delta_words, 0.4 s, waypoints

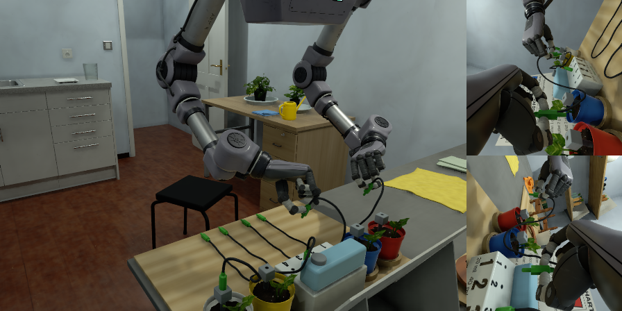R 177 364 687, 43 75 -50, 90 -29 33, 2, tips 13 33 108, 21 54 109, 5 45 62, -12 43 56, -28 40 51. L 356 364 806, 11 73 -67, 74 39 55, 2, tips 13 -33 108, 21 -54 109, 5 -44 63, -12 -42 56, -28 -39 52. Base. Camera 541, 0 32 95, 100 -1 0

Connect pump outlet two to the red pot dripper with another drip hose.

R right 14 down 3 near 20 tipnear 9 cw 5 tipright 5 close 2t504514493i499488492m500499501r500500500l500500500 L right 13 up 2 near 21 tipnear 9 tipright 6 close 2t504486493i499512492m500500500r500500501l500500500
